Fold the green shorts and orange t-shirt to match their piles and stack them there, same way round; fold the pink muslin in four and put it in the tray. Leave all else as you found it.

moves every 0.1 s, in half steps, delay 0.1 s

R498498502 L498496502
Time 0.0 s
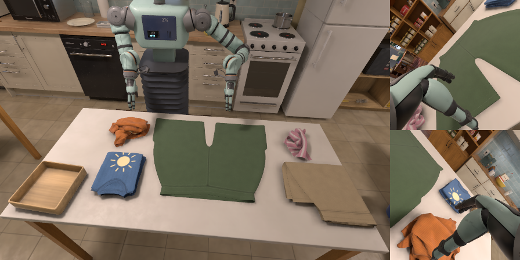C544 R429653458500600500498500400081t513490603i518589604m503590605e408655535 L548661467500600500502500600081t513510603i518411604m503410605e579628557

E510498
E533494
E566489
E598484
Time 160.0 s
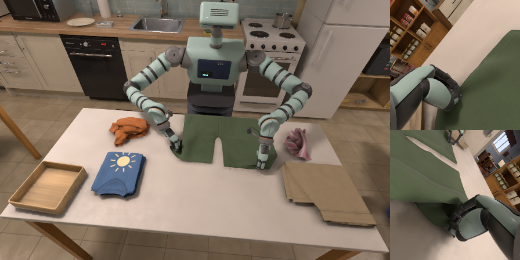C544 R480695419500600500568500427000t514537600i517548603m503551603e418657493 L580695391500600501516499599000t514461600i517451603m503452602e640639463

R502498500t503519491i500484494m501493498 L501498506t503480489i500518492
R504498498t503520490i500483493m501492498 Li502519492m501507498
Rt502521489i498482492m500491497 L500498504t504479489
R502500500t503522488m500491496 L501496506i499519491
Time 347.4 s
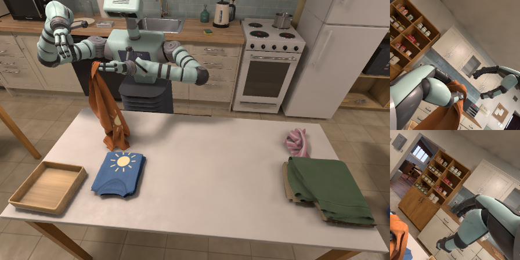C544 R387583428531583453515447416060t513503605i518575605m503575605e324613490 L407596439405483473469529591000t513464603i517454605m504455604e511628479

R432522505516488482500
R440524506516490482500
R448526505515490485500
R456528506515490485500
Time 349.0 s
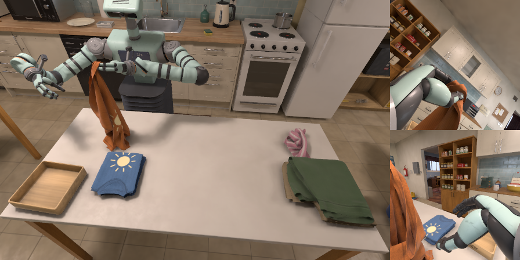C544 R357630435580560498514478403060t513503605i518575605m503575605e305657512 L407596439405483473469529591000t513464603i517454605m504455604e512627479

R497558508509496489500e510544517
R499540506505498493500
R502520504504498496500
hold
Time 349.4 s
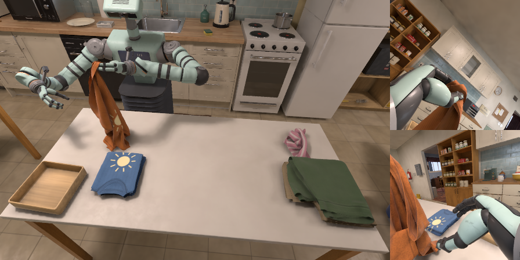C544 R357640436584555503515482403060t513503605i518575605m503575605e306664516 L407596439405483473469529591000t513464603i517454605m504455604e512628479

hold
hold
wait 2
R504496502
hold
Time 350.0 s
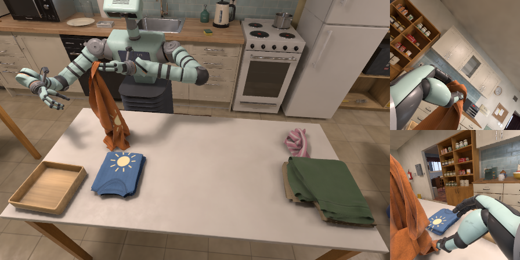C544 R357640435584555503515482403060t513503605i518575605m503575605e306664515 L407596439405483473469529591000t513464603i517454605m504455604e512628479

hold
hold
hold
hold
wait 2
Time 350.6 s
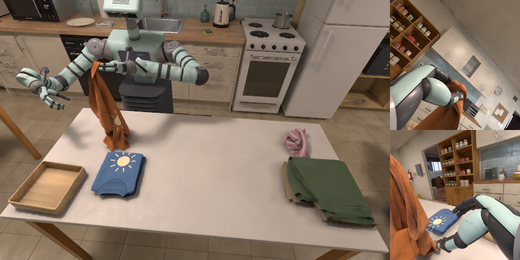C544 R357640435584555503515482403060t513503605i518575605m503575605e306664515 L407596439405483473469529591000t513464603i517454605m504455604e512628479

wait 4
R505496512500506500500t500504500i500495500m500496500
R510496521500510500500t500505500m500495500
R515498529502514498500m500495500
R519500532502518496500t500501500m500499500
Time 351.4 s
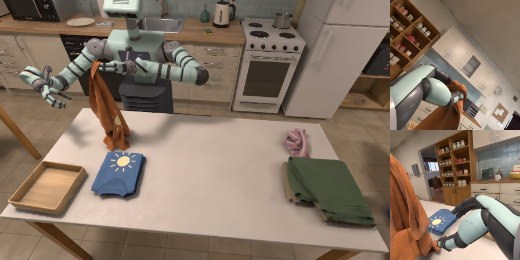C544 R359640439584554498508483402051t513507605i518571605m503571605e304665519 L407596439405483473469529591000t513464603i517454605m504455604e512628479

R523500534502522496500t500509500i500493500m500497500
R525500534502524496500t500501500i500499500m500499500
R527504530502526496500t500506500i500496500m500497500
R528504523502526496500t500498500i500503500m500500501e509524515
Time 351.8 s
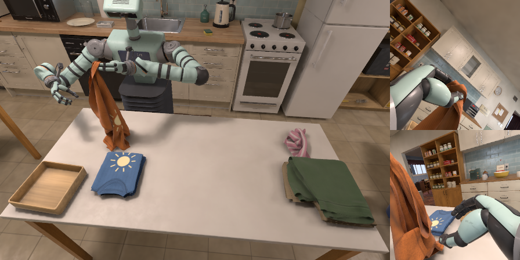C544 R364641445584552483489484402045t513511605i518567605m503569605e302669526 L407596439405483473469529591000t513464603i517454605m504455604e512628479

R530504519502524496500m500501500
R530506517502524496500m500501500
R529506513502526496500
R529508511502526496500
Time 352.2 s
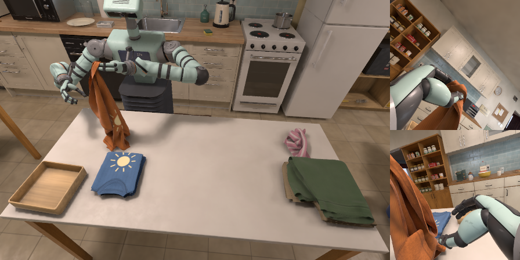C544 R370642448580549467470486406047t513509605i518569605m503570605e306674527 L407596439405483473469529591000t513464603i517454605m504455604e512628479

R531508509501526494500
R531508505502524496500
R532508499500514498500
R531510493
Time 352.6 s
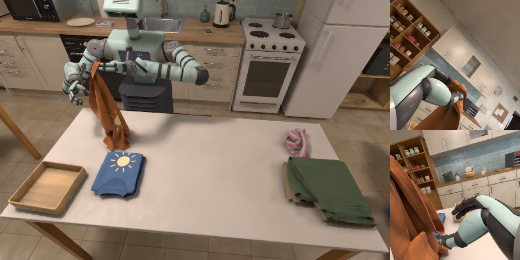C544 R377645448576547455455488412048t513509605i518569605m503570605e313679524 L407596439405483473469529591000t513464603i517454605m504455604e512628479

R533516485500502500500
R532520477
R530520473
R526516473
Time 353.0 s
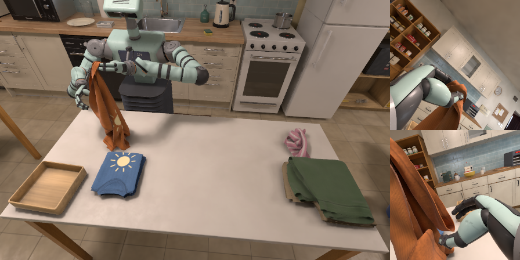C544 R384649443575547454454488412048t513509605i518569605m503570605e320682521 L407596439405483473469529591000t513464603i517454605m504455604e512628479

R520512478
R515510485
R507504491
hold
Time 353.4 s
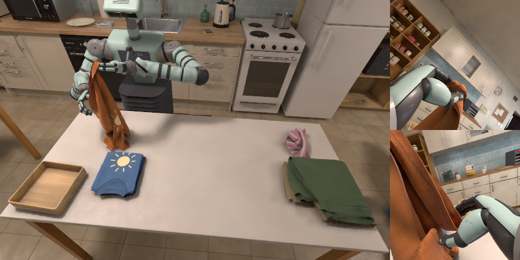C544 R387652438575547454454488412048t513509605i518569605m503570605e323683519 L408596439405483473469529591000t513464603i517454605m504455604e512628479

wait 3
Rt500502500i500498500m500497500
Rt500506499i500496500m500498499
Rt500502500i500498500m500498500
Rt500508499i500495500m500497500
Rt500501500i500498500
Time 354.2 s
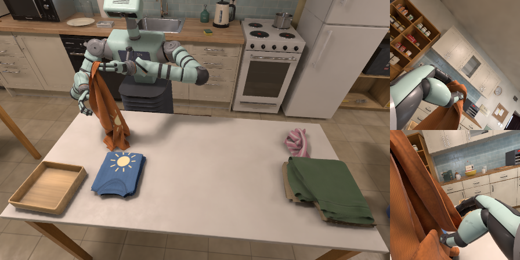C544 R387652438575547454454488412042t513513604i518567605m503568605e323683519 L408596439405483473469529591000t513464603i517454605m504455604e512628479

Rt500503500i500498500m500499500
Rt500509499i500494500m500497500
R502496502t500501500i500499500m500499500
R502494502t501511498i500493499m500495499
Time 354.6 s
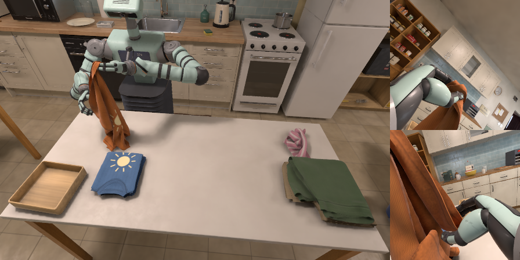C544 R387652438575547454454488412030t513520604i518561605m504564605e323683519 L408596439405483473469529591000t513464603i517454605m504455604e512628479

Rt500496500i500501500m500498500
hold
Rt499496501i500501501m500499501
Rt500502500i500498500m500499500
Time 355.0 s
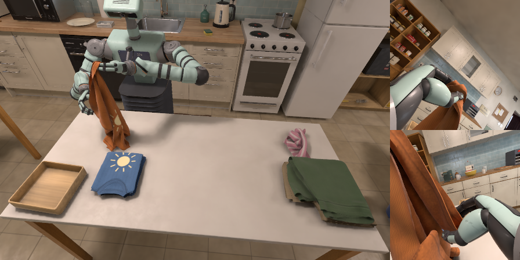C544 R387652438575547454454488412032t513518604i518562605m504562605e324683518 L408596439405483473469529591000t513464603i517454605m504455604e512628479

Rt501512498i500492499m500497499
Rt500503500i500498500m500499500
Rt500508499i500494499m500496500
Rt499495501i500501500m500500501
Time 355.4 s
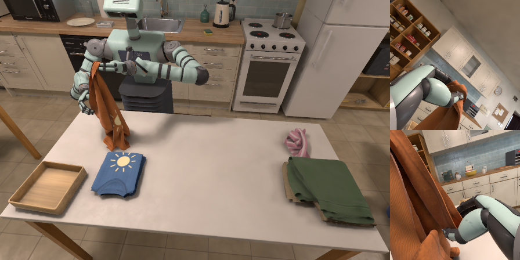C544 R387652438575547454454488412020t513524604i518556605m504559605e324683518 L408596439405483473469529591000t513464603i517454605m504455604e512628479

R500496502t500505499i500495499m500498499
Rt500498501i500500501m500498500
Rt500504500i500498500
R500496502t501515495i500491497m500494498
Rt500501500i500498500m500497500
Rt500501500i500499500m500499500
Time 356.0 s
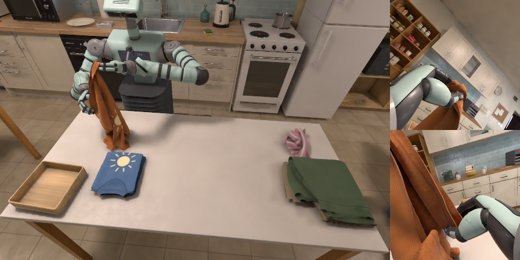C544 R387652438575547454454488412005t513533601i518549603m504554604e324683518 L408596439405483473469529591000t513464603i517454605m504455604e512628479

R500496502t501508497i500494498m500497499
Rt503523490i499485494m500492497
Rt503524488i499484493m500491496
Rt503521489i499485494m500493498
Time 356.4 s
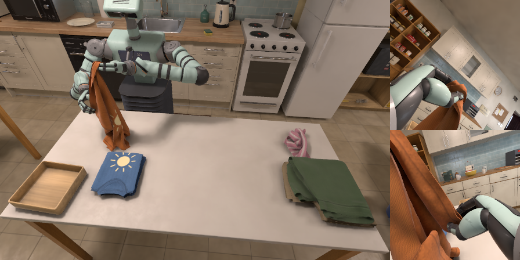C544 R387652438575547454454488412000t513537601i517548603m504548602e324683518 L408596439405483473469529591000t513464603i517454605m504455604e512628479

Rt503521488i499483492m500495498
R500496502t503522488i500482492m500495499
R500494502i499482492m500495499
Rt504522488i497482492
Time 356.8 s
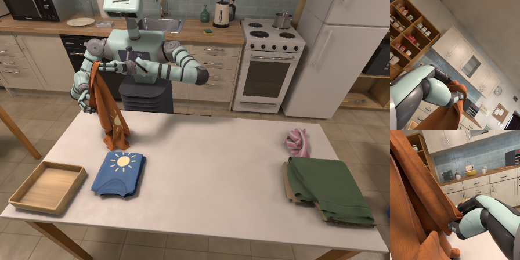C544 R387651438575547454454488412000t512538601i517547604m503546602e324683518 L408596439405483473469529591000t513464603i517454605m504455604e512628479

Rt505522487i500481491m501494498
Rt505523487i500480491m501494498
Rt505524486i499480490
Rm501493497
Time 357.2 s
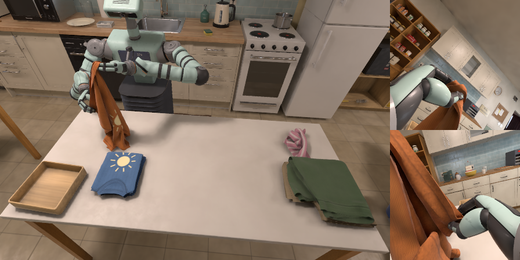C544 R387651438575547454454488412000t512538602i517546604m503545603e324682518 L408596439405483473469529591000t513464603i517454605m504455604e512628479

Rt505525486i499480490
hold
Rm500493497
Rt504525485i498479489
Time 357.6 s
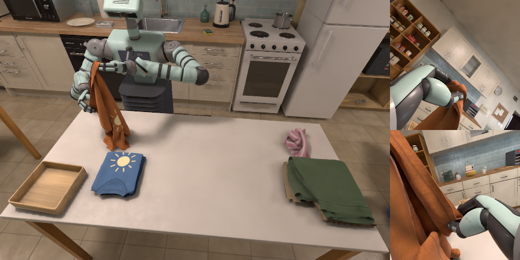C544 R387651438575547454454488412000t513538602i518546605m504546603e324682518 L408596439405483473469529591000t513464603i517454605m504455604e512628479

Rm500492496
Rt504526485 Le500482500
Le506458503
Le505448506
R500494504 L500496504498500500500e503456506
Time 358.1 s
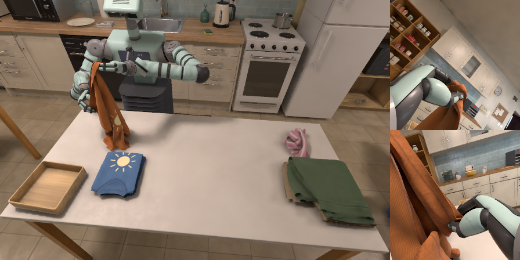C544 R387651438575547454454488412000t513538602i518546605m504546603e324682518 L408596438405483473469529591000t513464603i517454605m504455604e513620480

R498492504498500504500m500491496 L504496504494502499500e505482506
R496488502495498509500i498478489 L508494501490504499500e511504505
R494482503493498511500 L512494499486508497500
R492478503493500513500 L516494496480510496500
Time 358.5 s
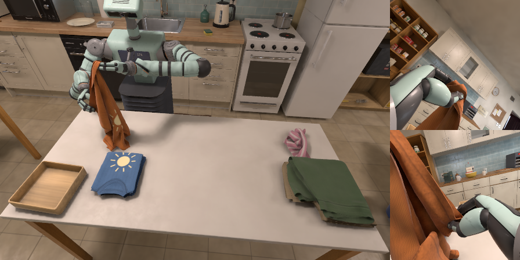C544 R386650438574549453455484412000t513538602i518546605m503545604e322681517 L409596439405482477471534589000t513464603i517454605m504455604e515619482

R492472505491500515500t505527484 L518492498477510494500
R491470507490500517500 L518492500475510492500
R488470505490500517500 L516492500475512490500
R490468505489498515500 L516490500477510486500
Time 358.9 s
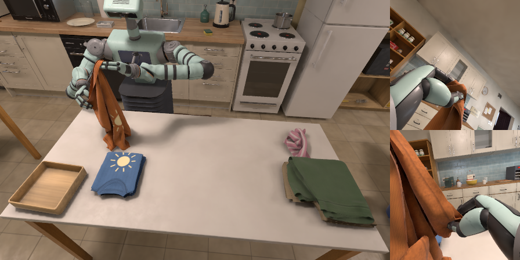C544 R384645439567554450458473414000t513538603i518546605m503545604e319677514 L412595438402484487481551584000t513464603i517454605m504455604e519623484

R490468505489498515500 L516490500478508484500
R490468505489500515500 L516490500480506482500
R490468505491500515500 L516490500480506480500
R490468505491498515500 L514490501482504478500
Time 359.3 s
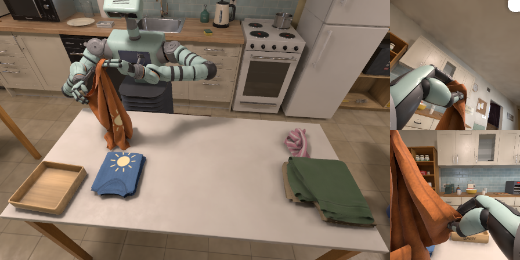C544 R382638439561558446462462416000t513538603i518546605m503545604e317672512 L416594438400496495493565575000t513464603i517454605m504455604e523624487

R490468505491498513500 L514490501484502477500
R490468505491500513500 L512490503484502477500
R490466505491500513500 L512490501484500475500
R492468505491500513500 L512488503486498475500
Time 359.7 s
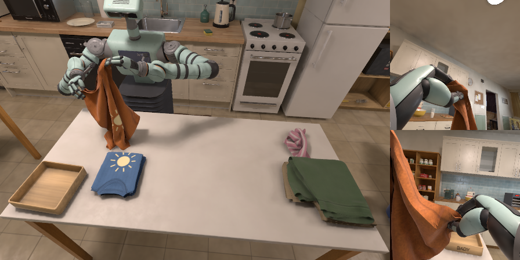C544 R379632440555560443467453418000t513538602i518546605m503545604e314667510 L419593437401513496507574566000t513464603i517454605m504455604e525624489

R492466505493500513500 L512488503488496475500
R492466505493498513500 L513490505488496475500
R494466505491498513500 L511490505488496475500
R494466505491500513500 L509490505488494475500
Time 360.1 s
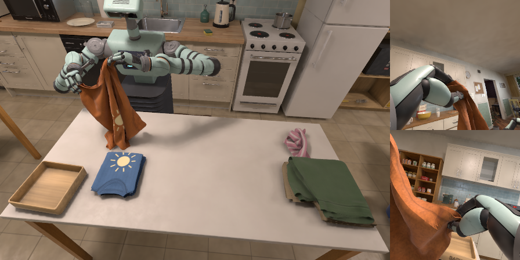C544 R378625440550562440473445421000t513538602i518546605m503545604e312661508 L422592437405531491520578559000t513464603i517454605m504456604e527619491

R494466505491500513500 L508490503488490475500
R497466506493500513500 L511490505490490475500e506448518
R497464506493500513500 L511490507490488475500e504454520
R496462504491498513500 L511490505490486477500e502452520
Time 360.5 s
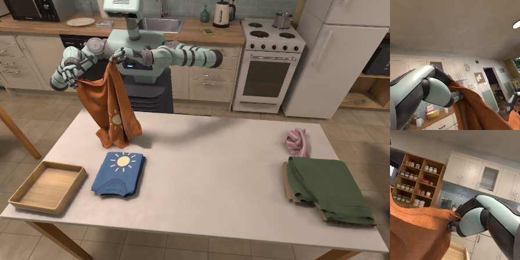C544 R376618440543563436479438425000t513538602i518546605m503545604e311655505 L425591437414547482531578554000t513464603i517454605m504456604e529607496

R498462504491498513500 L511490505490486477500e500452520
R498462504491500513500 L511492505492484477500e500460518
R498464504491500515500 L511492505490482479500e499474512
R500464504491500515500 L511492505490482481500
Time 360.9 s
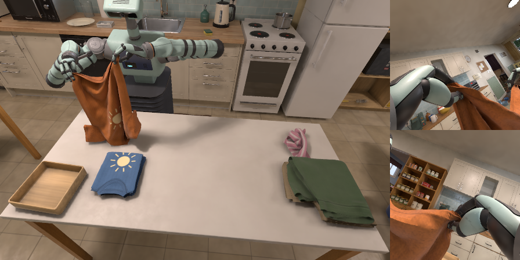C544 R376611441537563432486431429000t513539602i518546605m503545604e310649503 L428591436426559468538576553000t513464603i517453605m504456604e530599500

R502462504491498513500i498478488 L511492505490480483500
R502462504491498513500m501491496 L511492505491478485500
R503460506491500515500 L510492503491476487500
R505460506491500515500 L511492505489476487500
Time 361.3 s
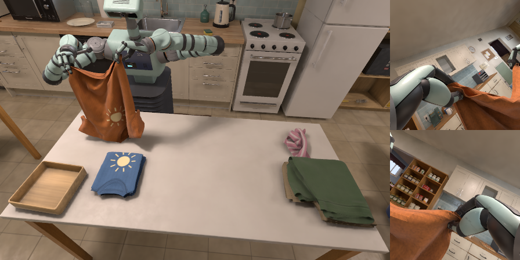C544 R376603441531562428494426433000t513539603i518545605m504545604e310642501 L431590436440564453539575553000t513463603i517453605m504456604e530598501

R507460505489498515500 L513494505489476489500
R506460503489498515500 L512494503489474493500
R508462503491500513500 L512494503489474495500
R508464503491500513500 L511494505490474497500
